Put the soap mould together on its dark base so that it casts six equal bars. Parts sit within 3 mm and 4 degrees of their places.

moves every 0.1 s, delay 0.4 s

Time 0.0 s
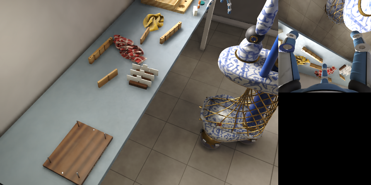C549 R632735644499600501462500408142t500418647i571541647m429541647e689666585

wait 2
R500501500e499495500
Re499489501
Re498485501
Re498483501
Re498482501
R500499500e498484501
Re498487501
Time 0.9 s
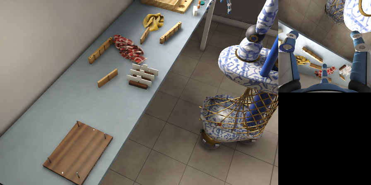C549 R632736644499600501462500408142t500418647i571541647m429541647e689664585

hold
hold
hold
hold
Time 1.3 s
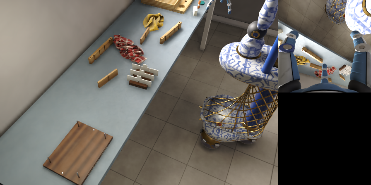C549 R632736644499600501462500408142t500418647i571541647m429541647e687656585

hold
R493505502500503500500t500505500i495497500m505497500
R486512505500507500500t500511500i491495500m509495500
R477520507500512500500t500511500i490494500m510494500
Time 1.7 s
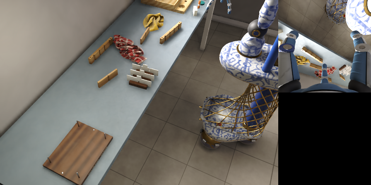C549 R632736644499600501462500408142t500418647i571541647m429541647e687655586

R471525509500517500500t500510499i491495499m509495499
R466530511500524500500t500507500i491495500m509495500
R462533513500529500500t500505500i490495500m510495500
R462533512500532501500t500505500i490494500m510494500
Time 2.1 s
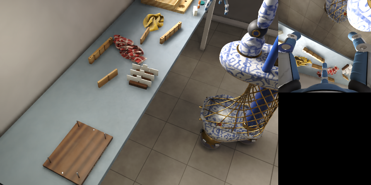C549 R628739645499600501455500411131t500426647i564537647m436537647e684655587

R462533512501535501500t500506500i490494500m510494500
R463532512501536500500t500508500i490494500m510494500
R463532512501536500500t500508500i490494500m510494500
R463532512501536501500t500509500i490494500m510494500
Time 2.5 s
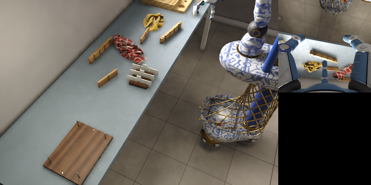C549 R613752650500600500426500433108t500435647i552531647m448531647e667656595

R464531512501536501500t500508500i496497500m504497500
R462530513501535501500t500509500i496498500m504498500
R459529513500534501500t500510500
R456524514500532501500t500503500i494497499m506497499e459533508
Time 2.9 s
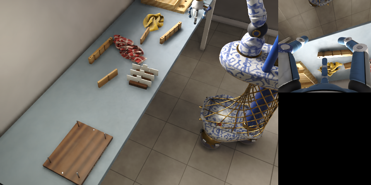C549 R597767655501600500402501480084t500444647i541523647m459523647e648663603

R454519515501529501500t500512498i482490495m518490495
R457513514501524501500t500503500i501500500m499500500
R463508512501518501500i505503501m495503501
R472504510501511501500i509505502m491505502
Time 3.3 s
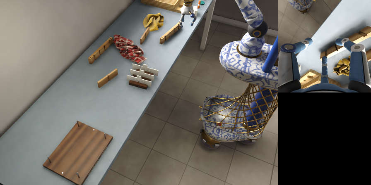C549 R583778660501600499403501525070t500454647i536521647m464521647e630674608

R480502506500505501500
R490500503500502501500
hold
hold
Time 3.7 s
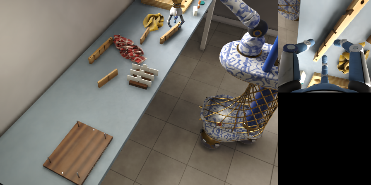C549 R563785666501600500419501559062t500460647i533519646m467519646e616689612

hold
R497507498t500503500i498499500m502499500
R494515496t500505500i496498500m504498500
R495523496t500505500
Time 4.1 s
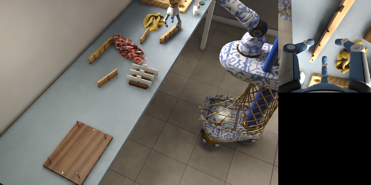C549 R560785667500600500421500562065t500459647i535520646m465520647e613694614

R497527497t500503499i496498499m504498499
R499523499t500512497i485491496m515491496
R500516500t500503500i497498500m503498500
R501508500t500509498i490494497m510494497
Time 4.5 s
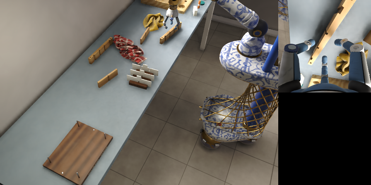C549 R558788667500600500421500562061t500462647i533519647m467519647e612695614

R500503500t500494502i506504502m494504502
Rt500495501
R500499500
hold
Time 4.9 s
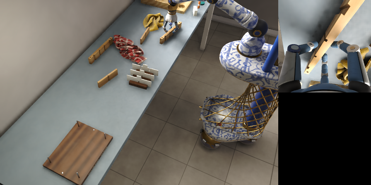C549 R557798666500600500421500562040t500471645i524514645m476514645e610700615

Rt500499500
Ri501500500m499500500
R500499500
hold
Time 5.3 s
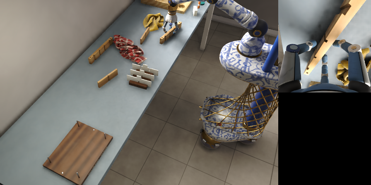C549 R557799666500600500421500562051t500466646i529517646m471517646e610700615

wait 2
Rt500505500i495497500m505497500
Rt500511500i490494500m510494500
Rt500512500i490494500m510494500
Rt500512500i490494500m511494500
Rt500506500i495497500m505497500
Rt500507496i490494495m510494495
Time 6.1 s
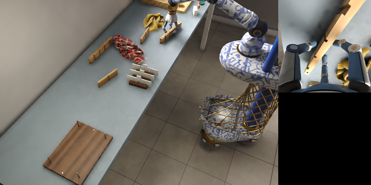C549 R557798666500600500421500561048t500468647i528516647m472516647e610700615

Rt500517490i479487486m521487486
Rt500527483i470481476m530481476
Ri477483482m522483482
Rt500530483i485482487m514482487
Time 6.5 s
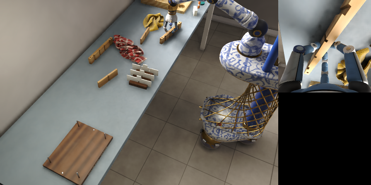C549 R558798666500600500421500561027t500478647i519511647m482511647e610700615

Rt500529483i487481488m513481488
Rt500527485i481483483m519483483
hold
R500495500
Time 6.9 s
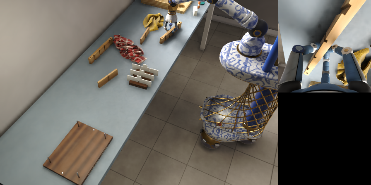C549 R557799666500600500421500561013t500479645i506509641m494509641e610700615

R500487500
R501479500
R501474500
R500469500
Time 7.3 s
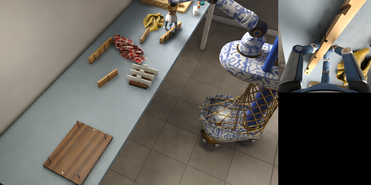C549 R557798666500600500421500561012t500479645i506509641m495509641e610700615

R500464500
R500466500
R500474500
R500485500
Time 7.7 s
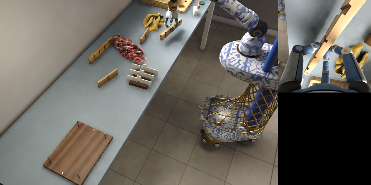C549 R558789666500600500421500561012t500479645i506509641m495509641e612696614

R500493500
hold
hold
hold
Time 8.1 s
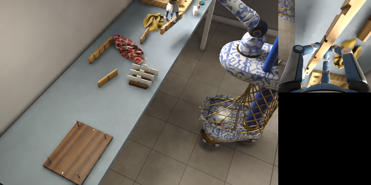C549 R557777666500600500421500562012t500480645i506509641m495509641e615691613

hold
hold
R500500500
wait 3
B501501500
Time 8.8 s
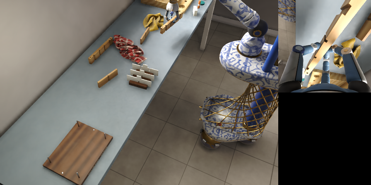C549 R557776666500600500421500562012t500480645i506509641m495509641e615691613

B503505500
B505512499
B508518498
B512524498
B515529498
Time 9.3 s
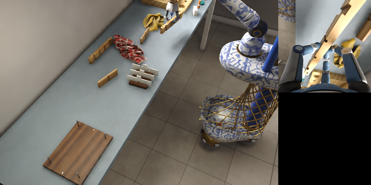C549 R557776666500600500421500562012t500479645i506509641m495509641e615691613

B517535497
B519540497
R500499499 B522545497
B524549496
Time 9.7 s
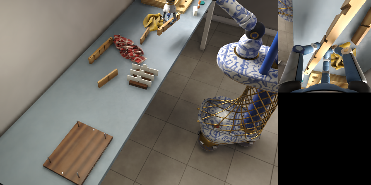C549 R551776660500600500421500562012t500479645i506509641m495509641e609691608

B526553496
B528556496
B529559495
B531562495
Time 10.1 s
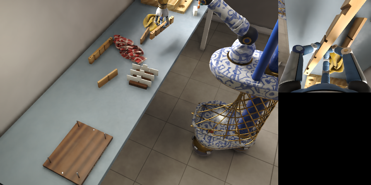C549 R536776648500600500422500563012t500480645i506509641m495509641e595691596

B531563495
B532565495
B532566495
B533566495
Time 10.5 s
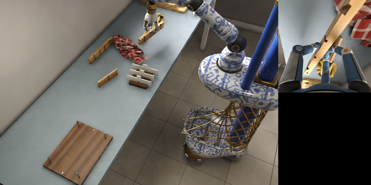C549 R516776632500600500423500564012t500480645i506509641m495509641e575691579

B532565495
B532564495
B531563495
B530560495
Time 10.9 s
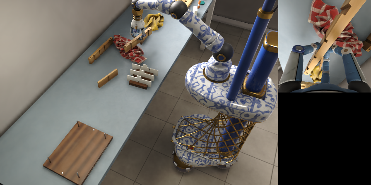C549 R493776614500600500424500565012t500480645i506509641m495509641e552691561

B528558495
B527555496
B525551496
B523546496
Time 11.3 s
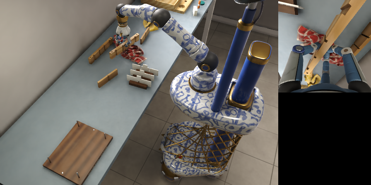C549 R471776597500600500425500566012t500480645i506509641m495509641e528691542

B521542496
B519537497
B516532498
B513527498
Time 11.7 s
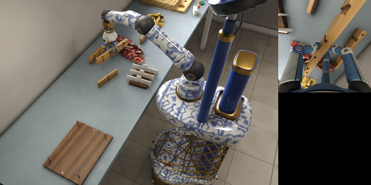C549 R452776582500600500426500567012t500480645i506509641m495509641e508691527

B510521499
B507515499
B504509499
hold
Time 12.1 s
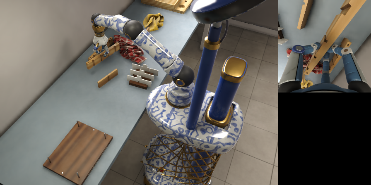C549 R439776573500600500426500568012t500480645i506509641m495509641e493691517

hold
R500499491
R498499479500499500500
R497498467
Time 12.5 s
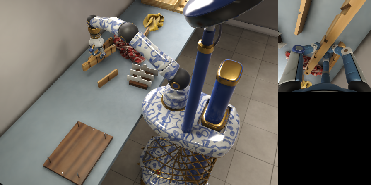C549 R434776570500600500427500568012t500480645i506509641m495509641e487691512

R497498459500499500500
R496498448500498499500
R495498440500497499500
R495498436499497499500
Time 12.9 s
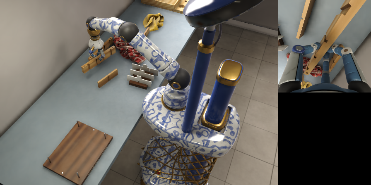C549 R434776564500600500426500567012t500480645i506509641m495509641e487689509

R496498435499496499500
R495498435499496499500
R495499435499496499500
R494499435499496499500e506493469
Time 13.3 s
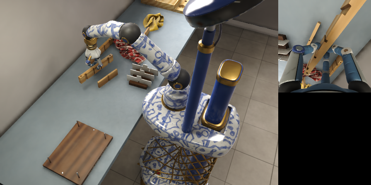C549 R431776541500600500424500565012t500480645i506509641m495509641e490681497

R495498435499496499500e506495469
R495498435500496499500
R495498435500496500500
R494498435499495500500
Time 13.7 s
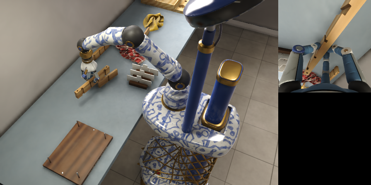C549 R429775512501600499420501560012t500480645i506509641m495509641e493675483

R494498436499496499500
R494499436499496499500
R495499435499496500500
R495499435499496500500
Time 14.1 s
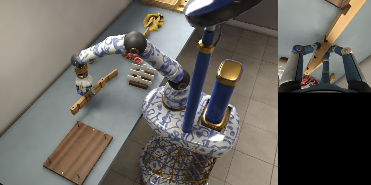C549 R427775484501600500417501555012t500480645i506509641m495509641e496674470

R495499436499496500500
R494501438499497500500
R495502441499498500500
R496502449499498500500
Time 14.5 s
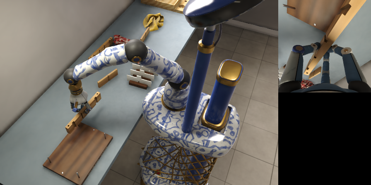C549 R424774456502600499413503550012t500480645i506509641m495509641e496676460

R497502460
R498502473
R498501483
R499500491500499500500
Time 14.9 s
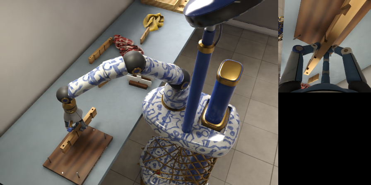C549 R422775429503600498411503546012t500480645i506509641m495509641e494682450

R499500496
hold
R500499500
Re502500497
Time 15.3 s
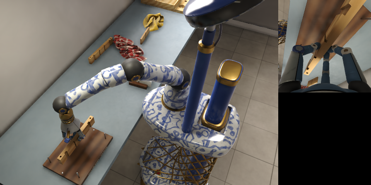C549 R421776418503600498411504545012t500480645i506509641m495509641e492687444

hold
hold
R493500504
R484501507
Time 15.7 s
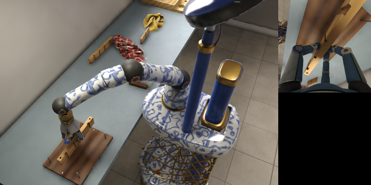C549 R421776417503600498411504545012t500480645i506509641m495509641e492688443

R474503511
R467503513499501501500
R466503514
R469503513
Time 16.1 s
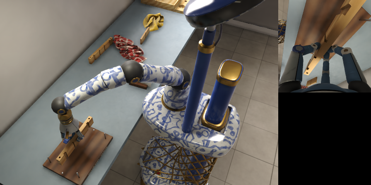C549 R420776418503600498411504545012t500480645i506509641m495509641e491689443

R477502510
R486501506
R493500503
R496500501
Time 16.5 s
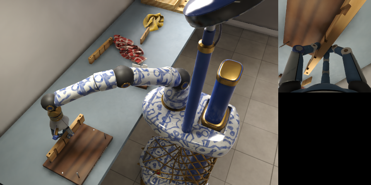C549 R405778424503600498411504546012t500480645i506510641m495510641e482700446

R498499501500500501500
hold
R501499500
hold
